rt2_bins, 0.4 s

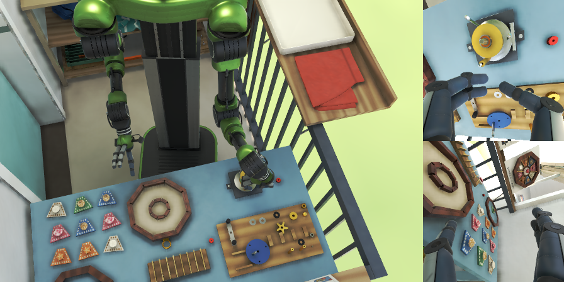R 392 -169 153, 99 7 -15, 16 -26 95, 126, tips 0 -75 146, 12 74 147, -12 74 147. L 447 357 119, -1 -16 -99, 4 99 -16, 17, tips 0 17 129, 12 -16 130, -12 -17 130. Base. Camera 1023 140 1674, -45 2 -89, -1 100 3

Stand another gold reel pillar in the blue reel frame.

0 128 128 128 128 128 128 0 128 128 128 128 128 128 128 128 128 144 149 136 103 85 212 221 128 128 128 128 128 128 128 128 128 128 128 128
